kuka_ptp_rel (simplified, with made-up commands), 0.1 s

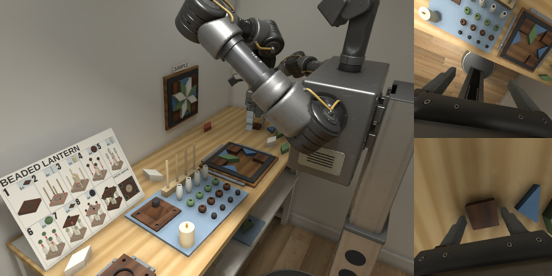R joints 83 48 -123 51 -56 19 1, 547 -584 27, 0 0 -100, -99 -17 0, 73. L joints 126 8 -88 138 -66 29 -124, 299 59 353, 0 0 -100, 18 -98 0, 110. Torso joints 786. Base. Camera -61 939 779, 47 -75 -47, -84 -54 3

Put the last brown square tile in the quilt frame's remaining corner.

R: PTP_REL {A1 0.05, A2 0.20, A3 0.15, A4 0.51, A5 -0.01, A6 -0.31, A7 0.20}
R: GRIP(33.2)
